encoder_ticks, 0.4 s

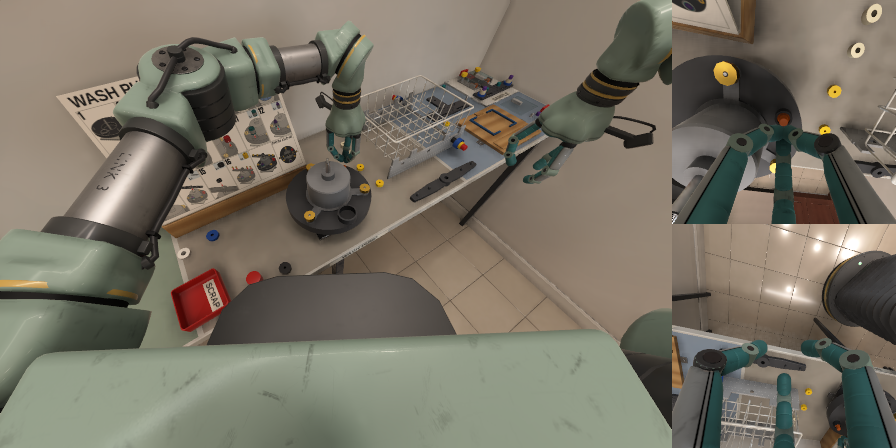R joints 105 70 -93 102 -126 124 66, 440 -432 210, 1 0 -100, -23 97 0, 45, tips 0 -30 147, 26 15 146, -26 15 146. L joints 96 -2 -100 58 -110 101 7, 578 -47 133, 0 0 -100, 94 -34 0, 0, tips 0 6 147, 6 -4 147, -6 -4 147. Torso joints 394. Base. Camera 97 -6 554, 53 -2 -85, -4 -100 0
3246,2848,993,3213,613,3459,2798,45,0,-30,147,26,15,146,-26,15,146,3145,2030,906,2708,792,3203,2127,0,0,6,147,6,-4,147,-6,-4,147,394,0,0,2048

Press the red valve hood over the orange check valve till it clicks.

3246,2848,993,3212,614,3458,2798,45,0,-30,147,26,15,146,-26,15,146,3146,2028,905,2704,793,3205,2124,2,0,-6,140,-9,5,137,9,6,137,394,0,0,2048
